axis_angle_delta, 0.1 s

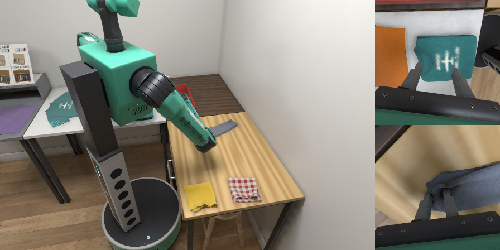R 425 -9 814, 3 -8 -100, 50 -86 9, 23. L 364 359 1014, 0 1 -100, -68 -73 -1, 59. Base. Camera -340 -888 1739, 53 59 -62, 74 -67 -1

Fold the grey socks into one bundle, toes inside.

right position: 0.3 -0.6 -0.3; rotation: -0.11 0.12 -0.99 0.5; gripper: 1.4
left position: 0.0 0.1 0.0; rotation: -0.59 -0.80 0.06 0.1
base: 0.0 0.0 0.0
